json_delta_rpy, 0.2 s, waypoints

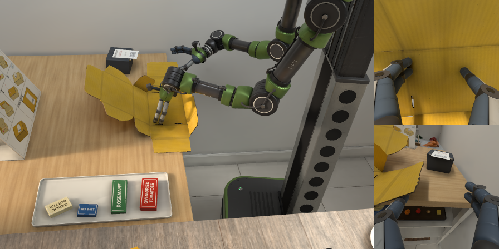R 544 -340 54, 96 6 -28, 13 -96 25, 110, tips 0 -65 145, 12 63 146, -12 63 146. L 584 27 20, 26 1 -97, 1 -100 -1, 95, tips 0 57 146, 12 -55 147, -12 -56 147. Base. Camera 463 1388 1096, 0 -77 -64, -100 -4 5

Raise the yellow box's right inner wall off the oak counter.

{"right": {"position": {"x": 1.9, "y": 19.8, "z": 36.4}, "rotation": {"roll": 0.5, "pitch": -0.5, "yaw": 3.8}, "grip": 0.87, "thumb": {"thumb_x": 0.0, "thumb_y": 1.0, "thumb_z": 0.0}, "index": {"index_x": 0.0, "index_y": 0.1, "index_z": -0.1}, "middle": {"middle_x": 0.0, "middle_y": -0.5, "middle_z": -0.2}}, "left": {"position": {"x": -2.9, "y": 0.6, "z": -11.3}, "rotation": {"roll": 1.4, "pitch": 0.6, "yaw": -0.3}, "grip": 0.77, "thumb": {"thumb_x": 0.0, "thumb_y": 1.7, "thumb_z": 0.0}, "index": {"index_x": 0.0, "index_y": 0.0, "index_z": -0.3}, "middle": {"middle_x": 0.0, "middle_y": -0.6, "middle_z": -0.3}}, "base": {"forward": 0.1, "left": 0.0, "turn_left": 0.0}}
